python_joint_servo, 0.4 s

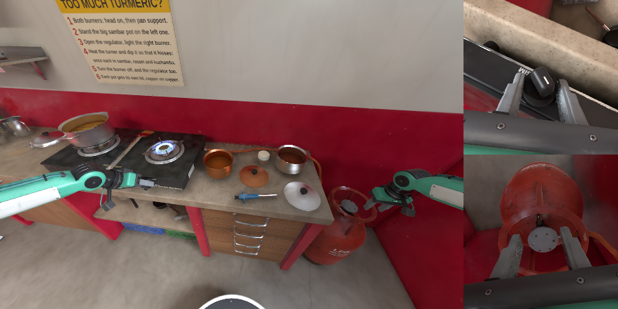R joints 96 82 -123 88 90 -59 17, 496 -635 750, 8 -2 -100, 18 98 0, 48. L joints 88 78 -107 115 81 -37 35, 566 355 845, 48 -37 -80, 16 93 -34, 41. Torso joints 567. Base. Head -1 40. Camera 139 -1 1368, 76 -1 -65, -2 -100 0
right.servo_j([1.680, 1.426, -2.146, 1.536, 1.578, -1.022, 0.290])
right.gripper.move(0.048)
left.servo_j([1.543, 1.358, -1.859, 2.008, 1.412, -0.639, 0.613])
left.gripper.move(0.041)
torso.move(0.567)
base.move(0.000, 0.000, 0.000)
head.move(-0.018, 0.698)

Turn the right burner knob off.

right.servo_j([1.678, 1.426, -2.147, 1.535, 1.579, -1.018, 0.288])
left.servo_j([1.588, 1.298, -1.894, 2.100, 1.023, -0.841, 0.852])
left.gripper.move(0.031)
torso.move(0.568)
